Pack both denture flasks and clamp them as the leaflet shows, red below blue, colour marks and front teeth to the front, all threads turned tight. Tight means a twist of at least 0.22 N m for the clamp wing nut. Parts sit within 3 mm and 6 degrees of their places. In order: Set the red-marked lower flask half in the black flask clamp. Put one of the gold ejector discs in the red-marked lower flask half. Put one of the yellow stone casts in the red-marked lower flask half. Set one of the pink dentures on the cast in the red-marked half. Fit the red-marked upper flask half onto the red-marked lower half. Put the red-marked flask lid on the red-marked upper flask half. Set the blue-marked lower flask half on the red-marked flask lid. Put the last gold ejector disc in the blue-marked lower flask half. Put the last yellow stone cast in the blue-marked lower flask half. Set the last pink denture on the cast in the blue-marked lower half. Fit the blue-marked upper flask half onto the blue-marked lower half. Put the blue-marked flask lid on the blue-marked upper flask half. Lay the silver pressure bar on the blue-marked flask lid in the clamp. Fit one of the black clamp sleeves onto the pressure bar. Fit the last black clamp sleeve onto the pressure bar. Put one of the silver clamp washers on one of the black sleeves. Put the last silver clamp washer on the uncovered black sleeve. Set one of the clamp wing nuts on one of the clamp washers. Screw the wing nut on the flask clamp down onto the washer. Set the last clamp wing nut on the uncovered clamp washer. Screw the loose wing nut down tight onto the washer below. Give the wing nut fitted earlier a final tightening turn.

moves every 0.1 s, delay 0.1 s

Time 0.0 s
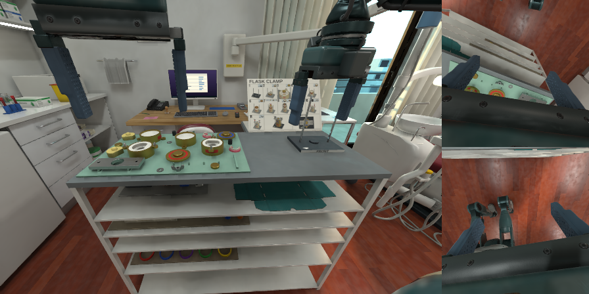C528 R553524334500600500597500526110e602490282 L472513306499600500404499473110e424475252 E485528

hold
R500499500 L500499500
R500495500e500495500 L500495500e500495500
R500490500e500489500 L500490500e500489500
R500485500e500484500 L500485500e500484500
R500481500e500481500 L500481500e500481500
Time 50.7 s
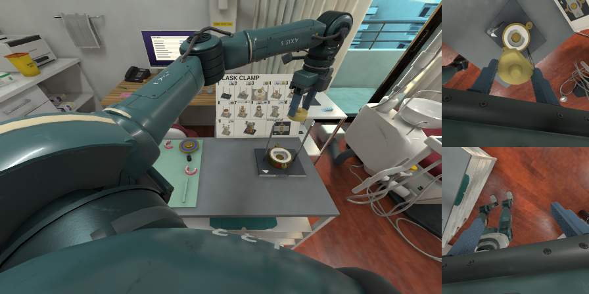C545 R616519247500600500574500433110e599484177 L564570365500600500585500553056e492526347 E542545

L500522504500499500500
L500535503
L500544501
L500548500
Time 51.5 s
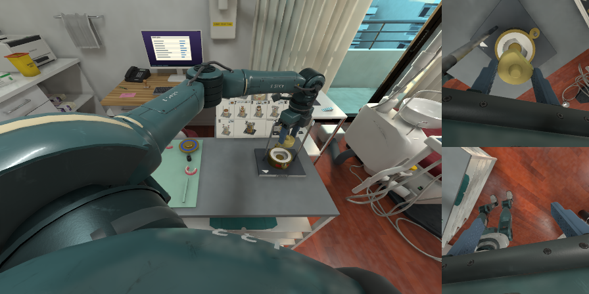C545 R616519247500600500574500433110e599484177 L564604367500600500584500554056e491541348 E542545

L499530500
L499515500
L500504500
hold
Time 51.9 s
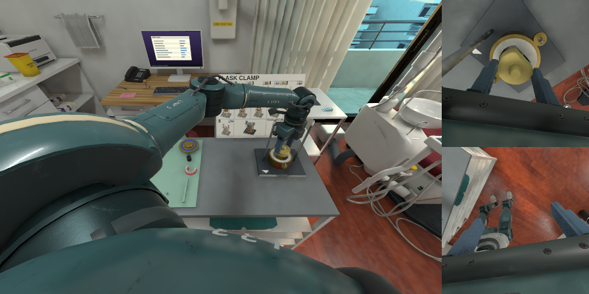C545 R616519247500600500574500433110e599484177 L564614367500600500584500554056e492548347 E542545

hold
L500500500
L500502500
L500504499
L499505499
L499505499
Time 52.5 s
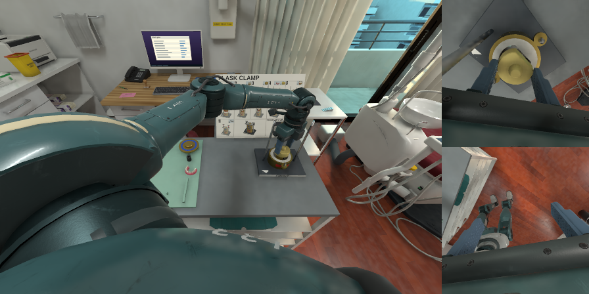C545 R616519247500600500574500433110e599484177 L564615366500600500584500554056e492548347 E542545

L500505500
L500506500
L500506500
L500505500
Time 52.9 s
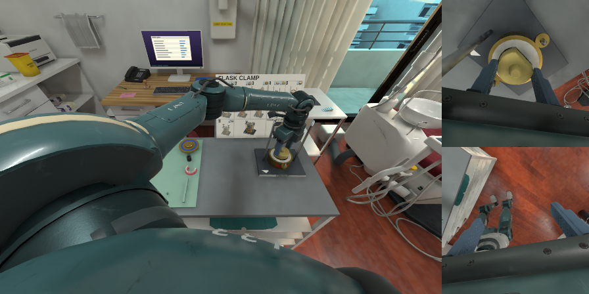C545 R616519247500600500574500433110e599484177 L564618366500600500584500554056e492549347 E542545

L500505500
L500505500
L500505500
L500505500
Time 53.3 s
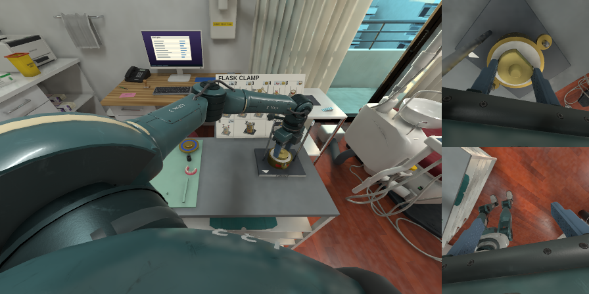C545 R616519247500600500574500433110e599484177 L564620366500600500584500554056e493550346 E542545

hold
L500501500
hold
hold
L500501500500500500510
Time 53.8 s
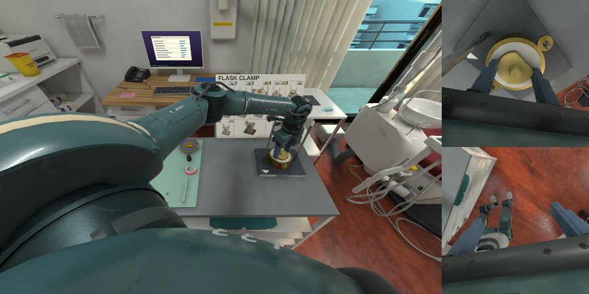C545 R616519247500600500574500433110e599484177 L564622366500600500584500554056e493551346 E542545

hold
hold
hold
L500493500
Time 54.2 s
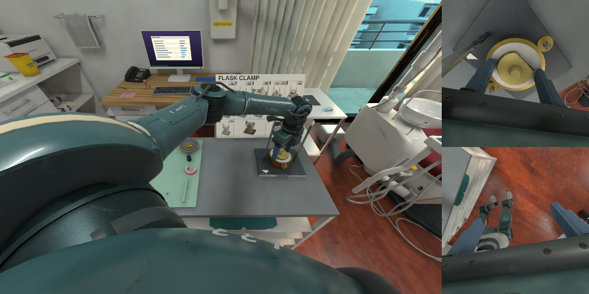C545 R616519247500600500574500433110e599484177 L564622366500600500584500554066e493551346 E542545

L500482500
L500467500
L500453500
L500444500
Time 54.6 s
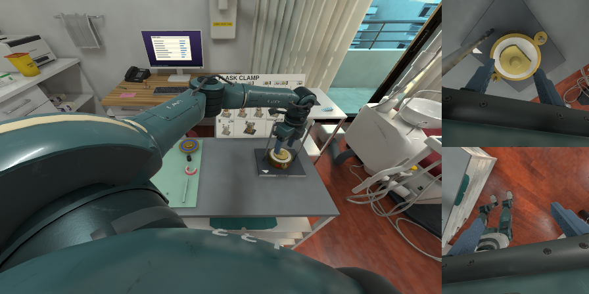C545 R616519247500600500574500433110e599484177 L564612366500600500584500554066e492548347 E542545

L500439499
L498439500
L495441499500501500500
L481452498500505500491
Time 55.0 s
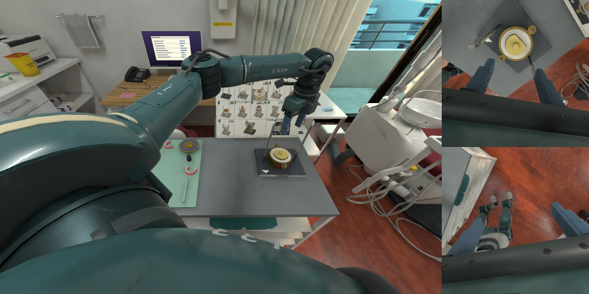C545 R616519247500600500574500433110e599484177 L563585366500600500584500554066e490536348 E542545

L460471495500510500500e459484511
L445489494500512501500
L439499494500514501500
L440506493499515500500
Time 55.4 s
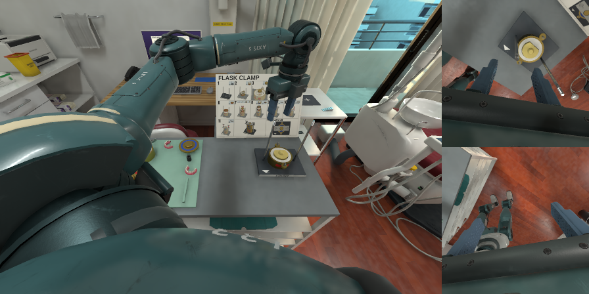C545 R616519247500600500574501433110e599484177 L545574364500600501591500541057e474528352 E542545

L441513493499515500500
L442520493500516501500
L444525493500516501500
L446530494499516501500
